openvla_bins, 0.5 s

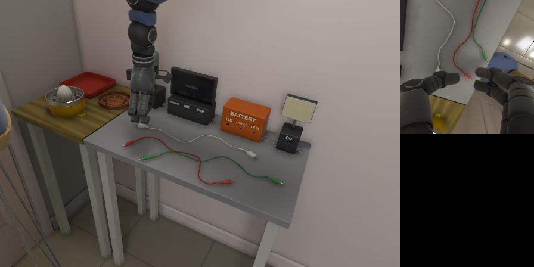R -180 -56 924, -9 82 56, -12 55 -82, 28, tips 0 -26 159, 15 24 160, -15 24 160. Base. Camera 1415, 8 -82 -57

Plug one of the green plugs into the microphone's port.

142 171 124 135 68 88 47 128 128 128 128 128 128 128 128 128 128 128 128
